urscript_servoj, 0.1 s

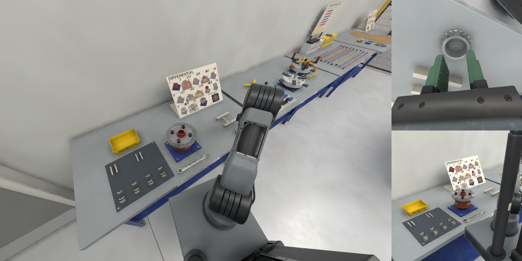R joints 46 42 93 0 45 90, 412 -359 913, 1 0 -100, -70 71 -1, 31. Torso joints 541. Base. Camera 10 136 1564, 58 -25 -77, -39 -92 0
servoj([0.7946, 0.7385, 1.6149, 0.0013, 0.7808, 1.5663])
rq_move(171)
set_torso([0.541])
set_base([0.000, 0.000, 0.0000])

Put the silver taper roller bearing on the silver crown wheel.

servoj([0.7969, 0.7621, 1.6119, 0.0017, 0.7603, 1.5637])
rq_move(66)
set_base([0.000, 0.000, 0.0001])
